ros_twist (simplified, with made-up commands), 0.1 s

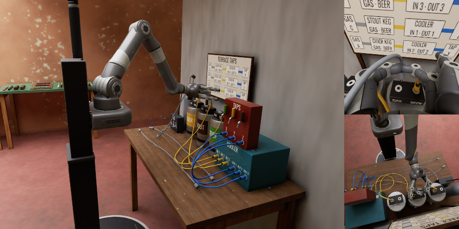R 761 161 378, 98 4 -17, 5 -100 0, 0, tips 0 -11 157, 30 95 177, 0 7 160, -30 98 175. Base. Camera -150 -1258 696, 40 88 -28, 91 -41 2

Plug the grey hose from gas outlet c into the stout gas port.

twist: {linear: {x: 0.005, y: 0.000, z: -0.014}, angular: {x: 0.00, y: 0.00, z: 0.00}}
gripper: {position: 0.000}
thumb: {thumb_x: 0.000, thumb_y: 0.000, thumb_z: 0.000}
index: {index_x: 0.000, index_y: 0.000, index_z: 0.000}
middle: {middle_x: 0.000, middle_y: 0.000, middle_z: 0.000}
ring: {ring_x: 0.000, ring_y: 0.000, ring_z: 0.000}
cmd_vel: {linear: {x: 0.000, y: 0.000}, angular: {z: 0.00}}
